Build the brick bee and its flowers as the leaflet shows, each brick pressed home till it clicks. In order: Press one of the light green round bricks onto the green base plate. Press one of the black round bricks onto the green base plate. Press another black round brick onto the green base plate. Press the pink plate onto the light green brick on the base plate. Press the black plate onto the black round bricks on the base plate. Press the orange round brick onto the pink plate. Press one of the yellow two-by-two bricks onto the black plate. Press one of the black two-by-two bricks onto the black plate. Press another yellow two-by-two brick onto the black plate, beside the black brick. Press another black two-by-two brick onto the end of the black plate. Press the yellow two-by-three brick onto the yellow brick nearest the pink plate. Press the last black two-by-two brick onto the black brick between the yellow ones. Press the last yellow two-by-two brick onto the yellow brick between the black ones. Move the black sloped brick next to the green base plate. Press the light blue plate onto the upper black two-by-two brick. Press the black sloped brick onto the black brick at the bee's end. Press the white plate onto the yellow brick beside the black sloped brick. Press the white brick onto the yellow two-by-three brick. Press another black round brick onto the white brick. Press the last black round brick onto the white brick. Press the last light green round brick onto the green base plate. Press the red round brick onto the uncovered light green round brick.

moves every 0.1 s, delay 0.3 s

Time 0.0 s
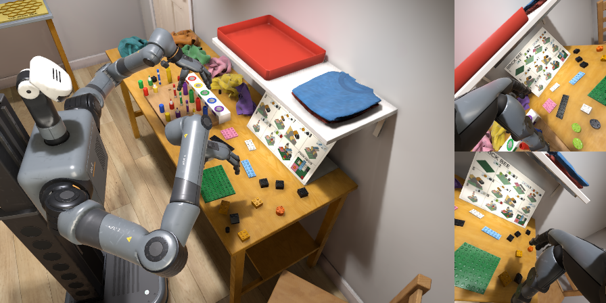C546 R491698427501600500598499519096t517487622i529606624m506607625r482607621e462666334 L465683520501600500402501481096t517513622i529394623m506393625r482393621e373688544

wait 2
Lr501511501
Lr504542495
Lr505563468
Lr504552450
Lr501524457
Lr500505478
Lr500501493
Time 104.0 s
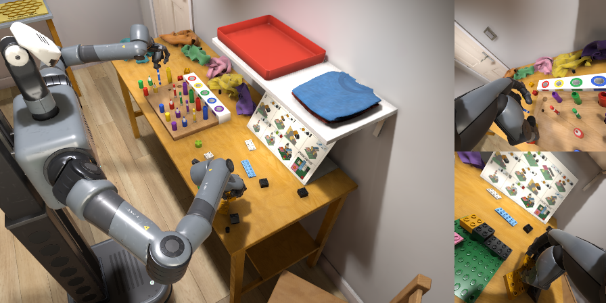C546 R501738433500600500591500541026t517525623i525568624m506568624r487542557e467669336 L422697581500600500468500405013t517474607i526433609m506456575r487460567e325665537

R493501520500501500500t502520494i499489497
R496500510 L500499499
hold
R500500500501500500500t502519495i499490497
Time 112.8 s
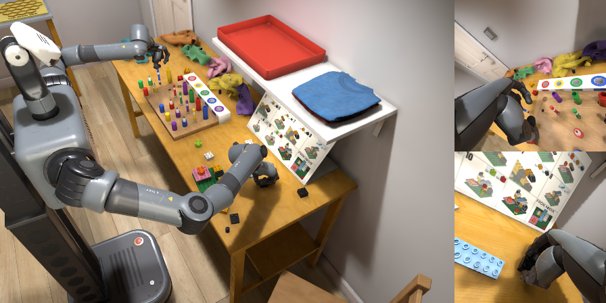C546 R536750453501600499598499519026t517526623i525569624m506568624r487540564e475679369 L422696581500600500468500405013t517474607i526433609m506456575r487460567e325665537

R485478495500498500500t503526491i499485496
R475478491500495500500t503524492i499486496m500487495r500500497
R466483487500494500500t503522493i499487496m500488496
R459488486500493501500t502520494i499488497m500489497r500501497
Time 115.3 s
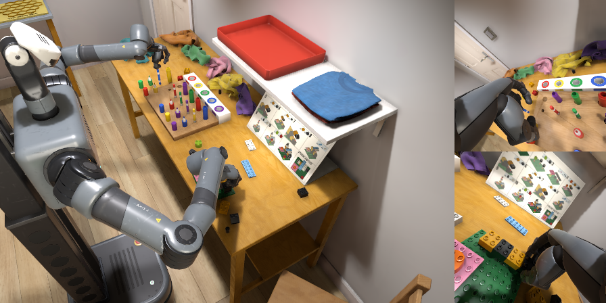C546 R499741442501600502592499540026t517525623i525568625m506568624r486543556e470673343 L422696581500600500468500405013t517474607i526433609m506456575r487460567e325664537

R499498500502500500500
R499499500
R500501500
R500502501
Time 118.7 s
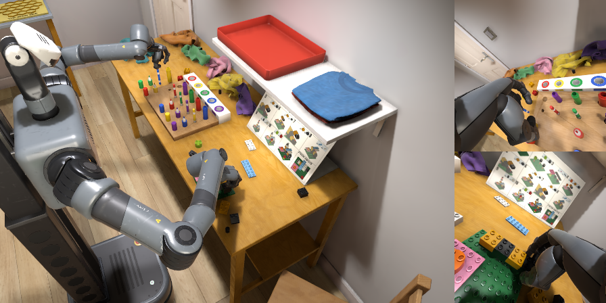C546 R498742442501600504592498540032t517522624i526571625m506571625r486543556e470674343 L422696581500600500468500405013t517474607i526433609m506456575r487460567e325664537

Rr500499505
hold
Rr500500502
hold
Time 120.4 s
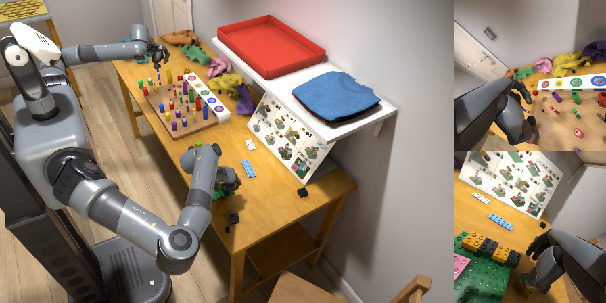C546 R497735433502600503599498517038t516519624i526574625m506574625r487540567e469670339 L422696581500600500468500405013t517474607i526433609m506456575r487460567e325665537

R498511486499517500500
R499513488499514500500
R499513492499511500500
R499510496499507500500
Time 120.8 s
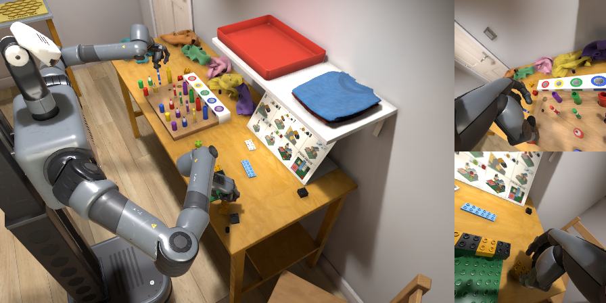C546 R496738425502600501599498490038t516519624i526574625m506574625r487540567e468673338 L422696581500600500468500405013t517474607i526433609m506456575r487460567e325665537

hold
R500501500500501500500
hold
hold
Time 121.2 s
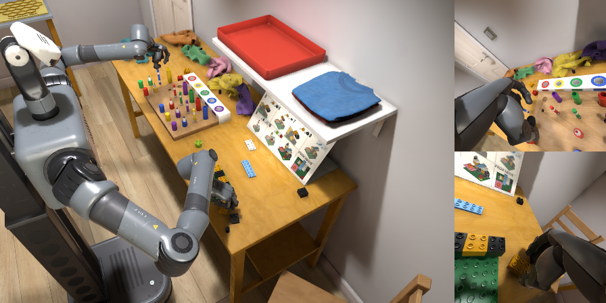C546 R495743422501600500597499476038t516519624i526574625m506574625r487540567e468676340 L422697581500600500468500405013t517474607i526433609m506456575r487460567e325665537

hold
R501507501
R501513501
R501515500
R500513500
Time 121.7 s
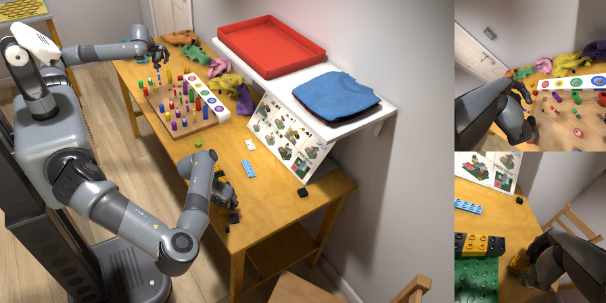C546 R495744422502600500597499475038t516519624i526574625m506574625r487540567e468677341 L422696581500600500468500405013t517474607i526433609m506456575r487460567e325665537

R500508500
hold
R500500500
hold
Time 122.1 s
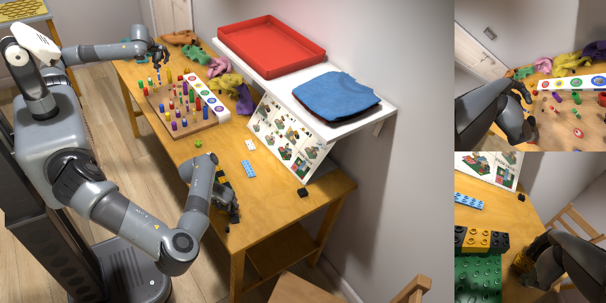C546 R496750423501600500597499475038t516519624i526574625m506574625r487540567e467679341 L422697581500600500468500405013t517474607i526433609m506456575r487460567e325665537

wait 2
R500500500500501500500t500506500i499493500m500495500
R500501500
Ri499493500m500495500
R499500500t501500500i500498500m500498500
R499499500t501511497i499493498m500495498r500500499
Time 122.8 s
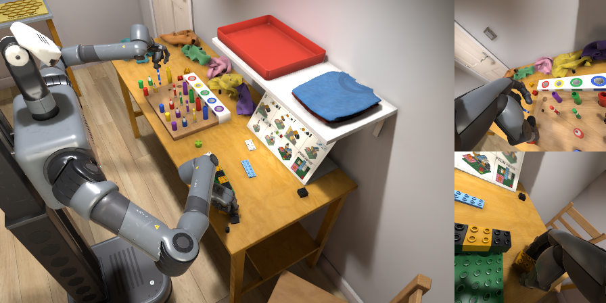C546 R496750423501600500597499474033t516522624i526571625m506571625r487540567e467680342 L422696581500600500468500405013t517474607i526433609m506456575r487460567e325665537

Rt502522494i499489497m500491497r500500497
Rt503528491i499486495m500489495
R500498500t503525492m500489496r500500497
R500490500t503525492i499486496m500488496r500500497
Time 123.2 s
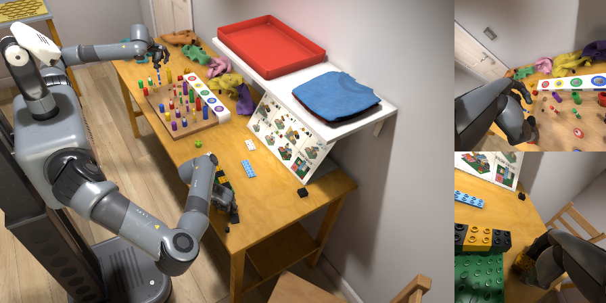C546 R496750423501600500597499474028t517523624i525568625m506568625r487540566e467680342 L422697581500600500468500405013t517474607i526433609m506456575r487460567e325665537

R500480502500498500500m500489496r500500497
R498471509500493500500r500500497e503490499
R497467517500488501500t503522493i499487496m500490496r500500497e504491502
R496471526500485501500t503521494i499488497m500490497e507493509
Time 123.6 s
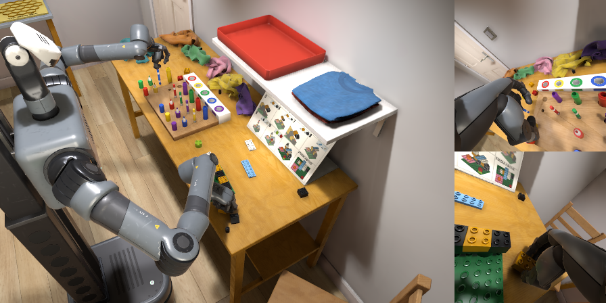C546 R496747423501600500597499475026t516525623i525567625m506568624r487540562e468677341 L422697581500600500468500405013t517474607i526433609m506456575r487460567e325665537

R495478533500483500500t502520495m500491497r500501498e509496516
R494487538500483500500t502519495e510499521
R494494539500483500500t502518495i499489497r500501499e509502523
R494498540500483500500m500492497r500501499
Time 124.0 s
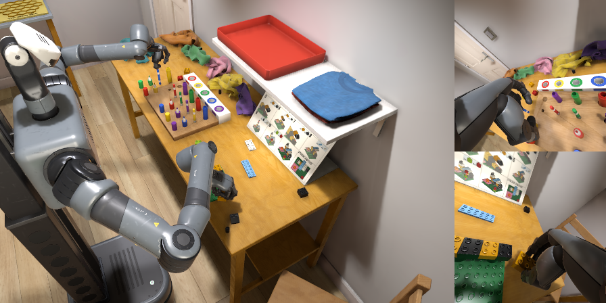C546 R494734431501600500600499493026t516525623i525568625m506568624r487540559e471674345 L422696581500600500468500405013t517474607i526433609m506456575r487460567e325665537

R494501539501483500500t502517496r500501499
R494503538501485501500r500501499
R494505536501487501500r500501499
R495504529501490500500t503518495
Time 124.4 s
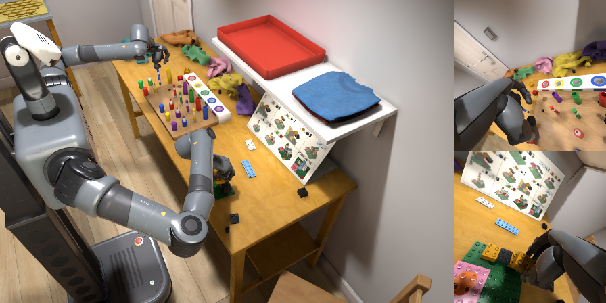C546 R492732446501600499599499515026t516525623i525567625m506568624r487541557e473675353 L422697581500600500468500405013t517474607i526433609m506456575r487460567e325665537

R496502520500493500500
R498501510
R500500503t502520495
R500500500501500500500i499489497
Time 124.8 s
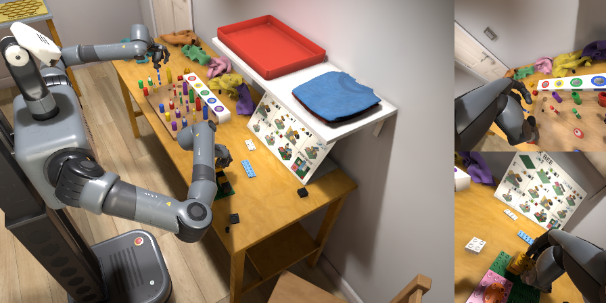C546 R489734463500600500593500536026t516525623i525567625m506568624r486543556e475677365 L422697581500600500468500405013t517474607i526433609m506456575r487460567e325665537

Rm500492497
hold
hold
R500503501501500500500
